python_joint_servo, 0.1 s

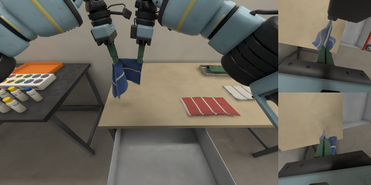R joints 137 3 -78 52 -78 104 144, 583 -3 1124, -1 14 -99, -100 0 0, 3. L joints 137 19 -80 65 106 -103 -38, 583 97 1126, 0 -17 -98, -100 0 0, 2. Torso joints 381. Base. Head 0 43. Camera 206 0 1288, 73 0 -68, 0 -100 0
right.servo_j([2.386, 0.050, -1.368, 0.908, -1.359, 1.824, 2.505])
right.gripper.move(0.003)
left.servo_j([2.383, 0.329, -1.392, 1.142, 1.846, -1.802, -0.672])
left.gripper.move(0.002)
torso.move(0.381)
base.move(0.000, 0.000, 0.000)
head.move(-0.001, 0.752)

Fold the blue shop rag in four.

right.servo_j([2.434, -0.029, -1.357, 0.783, -1.354, 1.849, 2.472])
right.gripper.move(0.005)
left.servo_j([2.419, 0.338, -1.372, 1.093, 1.853, -1.859, -0.711])
left.gripper.move(0.000)
head.move(-0.001, 0.755)
